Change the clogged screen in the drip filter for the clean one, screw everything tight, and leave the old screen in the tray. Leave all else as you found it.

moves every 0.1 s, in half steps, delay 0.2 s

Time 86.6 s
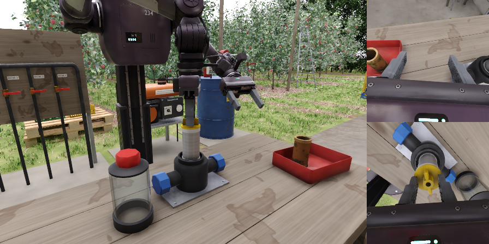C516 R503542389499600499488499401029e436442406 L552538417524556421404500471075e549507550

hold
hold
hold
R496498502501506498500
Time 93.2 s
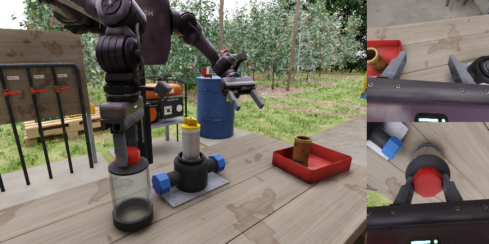C516 R468550355499600500486500401048e413450396 L552538416524556421404500471075e549507550

R504404508500468500500
R511400515500466500500
R519400524500464500500
R527404530500464500500
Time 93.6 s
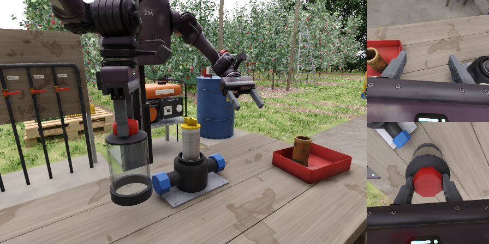C516 R468532356500600499507499400048e410439398 L552537417524556421404500471075e549507550

R535410539500464500500
R541416544500464500500
R546420548500464500500
R552430553500466500500e545450543
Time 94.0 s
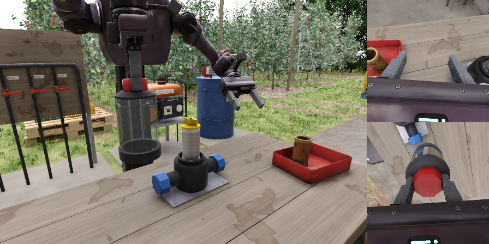C516 R474514361500600499531499405048e413427403 L552538417524556421404500471075e549507550

R560444560500466500500e551456545
R565464566500464500500e550476536
R569482573500464500500
R563510565500464500500
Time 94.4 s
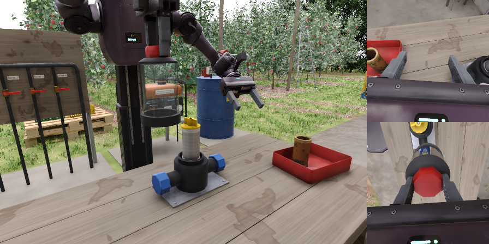C516 R487496374500600499559499419048e421416412 L552537417524556421404500470075e549507550

R550544552501464498500
R532574534501464498500
R510592513500466500500e516546477
R496592502500468500500
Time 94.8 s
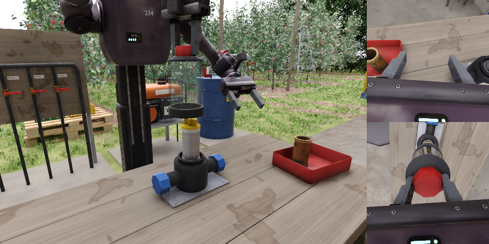C516 R501499388500600499579500439048e430416416 L552538417524556421404500470075e549507550

R494580501501472498500
R496564502498478499500
R497546503498482499500
R497526503500488500500
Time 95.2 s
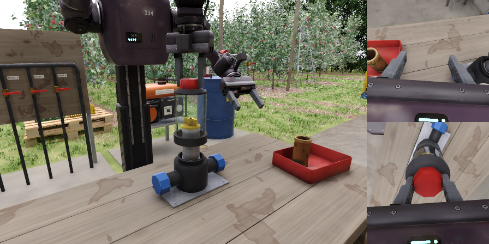C516 R503519389500600500592500460048e433425412 L552538416524556421404500471075e549507550

R496508502
R496500502
hold
hold
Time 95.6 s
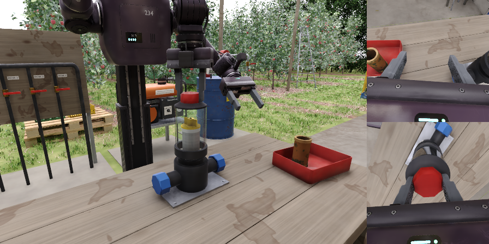C516 R503526389500600499595500469048e434428411 L552538417524556421404500471075e549507550

R496502502
R496506502
R496510502
R496512502
hold
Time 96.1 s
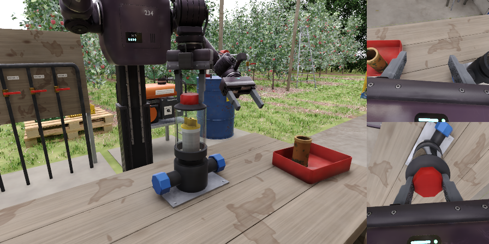C516 R503527390500600499595500468048e434428411 L552538417524556421404500471075e549507550

hold
R496500502500546500500
R496502502500592500500
R495502503500608500500
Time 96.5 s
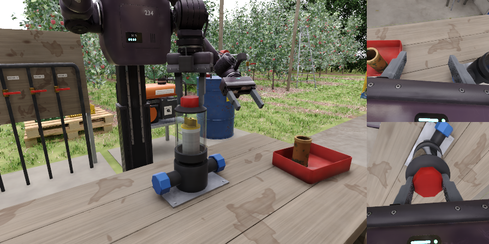C516 R503529390500600499595500468048e434429410 L552538417524556421404500470075e549507550

R495502503500610500500
R495502503500608500500
R495502503500608500500
R495502503500610500500e505518497
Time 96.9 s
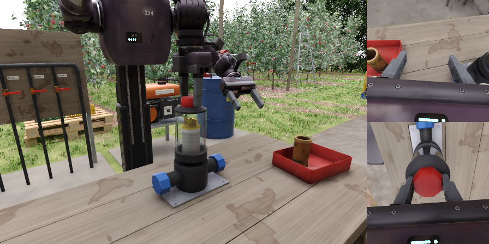C516 R503529389500600499547500412048e433435407 L552538416524556421404500471075e549507550

R495502503500610500500e503500503
R493502505500608500500e506502502
R493502505500608500500e503506500
R493502505500608500500e506502502
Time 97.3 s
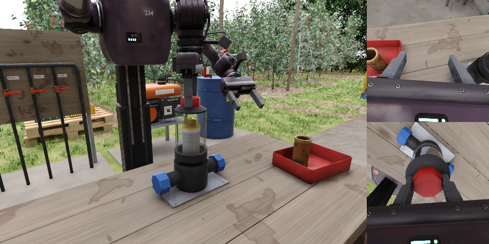C516 R503529389500600500466500406048e433438406 L552538417524556421404500471075e549507550

R495502506500610500500e504506501
R495502506500610500500e506508499
R495502506500608500500e506508499
R495502506500608500500e504504501
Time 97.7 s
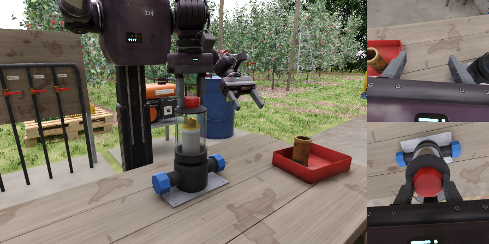C516 R503529389500600500408500462048e433438406 L552538417524556421404500471075e549507550

R495502506500608500500e504504501
R495502506500608500500e504504501
R496502505500608500500e503508500
R498500506501610498500e503504500
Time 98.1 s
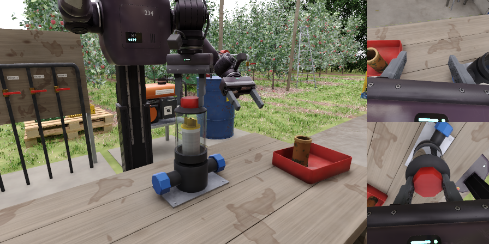C516 R503529389500600500409500542048e432438405 L552538416524556421404500471075e549507550

R498500506501610498500e506506499
R498500506501608498500e501506498
R496500505501608498500e504502501
R497502503501610498500e506508499
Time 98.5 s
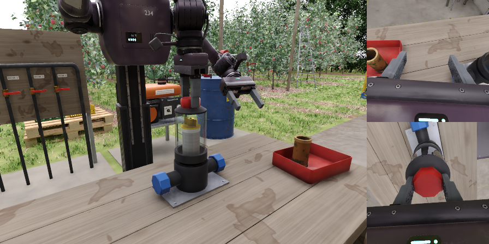C516 R503529389501600500470500595048e432439405 L552538417524556421404500471075e549507550

R497502503501608498500e506508499
R497500503501608498500
R497500503501608498500e503514497
R497500503501608498500e504510498
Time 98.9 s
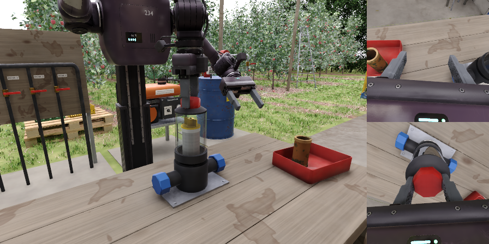C516 R503529389501600500550500587048e432439405 L552537417524556421404500471075e549507550

R497500503500602500500e501532493
R497500503500562500500
R496500502500520500500
hold
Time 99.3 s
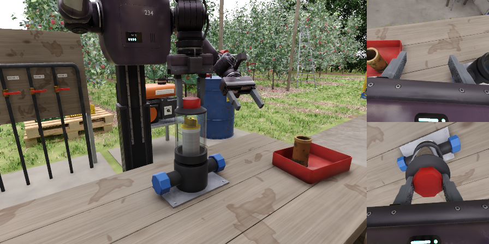C516 R503529390500600499597500523048e432443404 L552537417524556421404500471075e549507550

hold
R496502502500500500518
hold
hold
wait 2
